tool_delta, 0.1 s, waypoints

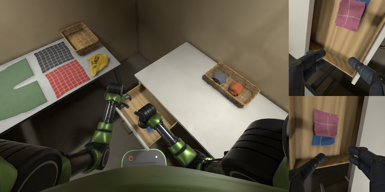R 36 849 270, 26 88 39, 54 -47 70, 48, tips 0 -33 145, 12 31 147, -12 32 146. L -130 848 399, 31 88 35, -55 47 -70, 47, tips 0 33 145, 12 -31 147, -12 -32 147. Base. Head -3 62. Camera 1757, 0 88 47, 100 0 0

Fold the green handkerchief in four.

R500500500500500501501t500500500i500500500m500500500 L500500500500501501501t500501500i500500500m500499500 B505496486
